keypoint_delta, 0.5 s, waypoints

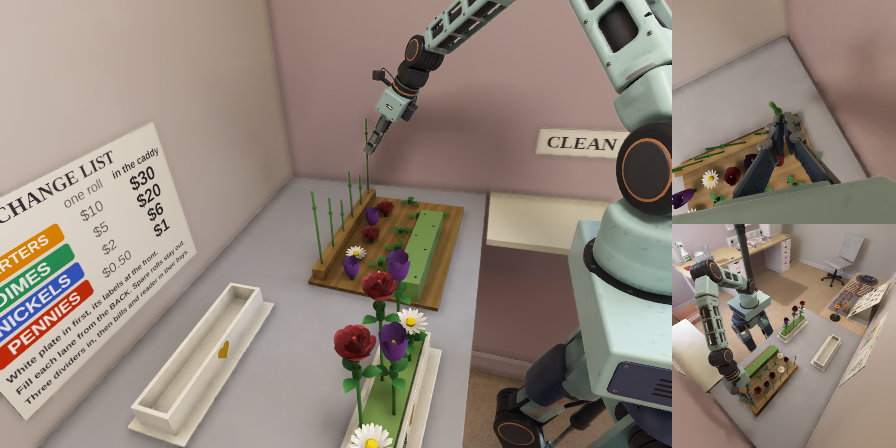R 60 429 1034, -43 86 28, 52 -2 85, 3. Base. Camera 615, -4 54 84, 100 8 0

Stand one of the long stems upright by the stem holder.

R500505500503500504498500496 B500500500
